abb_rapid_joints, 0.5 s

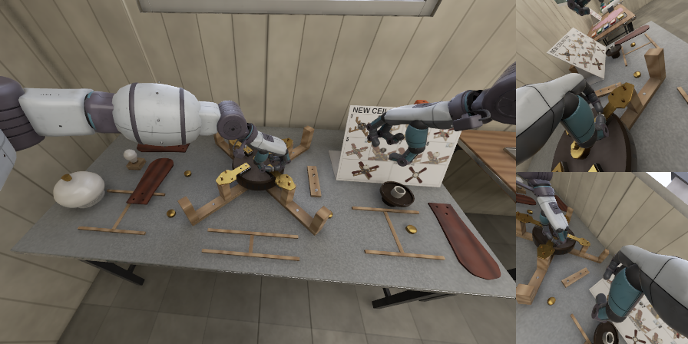R joints 127 73 -96 124 79 -55 23, 645 -264 274, 1 0 -100, 85 52 1, 22, tips 24 28 133, 25 87 135, 9 54 92. L joints 116 46 -103 110 84 -36 -2, 676 33 118, 3 -6 -100, -40 92 -7, 0, tips 24 -44 133, 27 -70 135, 9 -54 88. Torso joints 424. Base. Camera 218 13 615, 66 11 -75, 16 -99 0
T_ROB_R: MoveAbsJ [127.2,73.3,-96.1,123.7,79.4,-55.4,23.2], vmax, fine, tool0;
T_ROB_R: g_MoveTo 22.1;
T_ROB_R: Set_thumb [24.3,28.2,133.4];
T_ROB_R: Set_index [25.1,87.2,134.8];
T_ROB_R: Set_middle [8.7,54.2,92.4];
T_ROB_L: MoveAbsJ [115.6,46.4,-103.3,110.3,84.1,-35.6,-2.4], vmax, fine, tool0;
T_ROB_L: g_MoveTo 0.0;
T_ROB_L: Set_thumb [23.9,-43.5,132.7];
T_ROB_L: Set_index [27.1,-70.3,135.1];
T_ROB_L: Set_middle [8.7,-54.3,88.0];
Set_torso [424.4];
Set_base [0.0,0.0,0.0];

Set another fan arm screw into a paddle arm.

T_ROB_R: MoveAbsJ [127.1,73.3,-96.1,123.6,79.4,-55.3,23.1], vmax, fine, tool0;
T_ROB_R: g_MoveTo 22.0;
T_ROB_R: Set_thumb [24.4,28.2,133.4];
T_ROB_R: Set_index [25.0,87.2,134.8];
T_ROB_R: Set_middle [8.8,54.2,92.5];
T_ROB_L: MoveAbsJ [115.3,46.2,-103.3,110.6,83.3,-35.5,-1.6], vmax, fine, tool0;
T_ROB_L: g_MoveTo 0.5;
T_ROB_L: Set_thumb [23.9,-44.3,132.9];
T_ROB_L: Set_index [27.0,-68.8,134.5];
T_ROB_L: Set_middle [8.6,-54.3,88.5];
Set_base [0.2,-0.1,0.0];
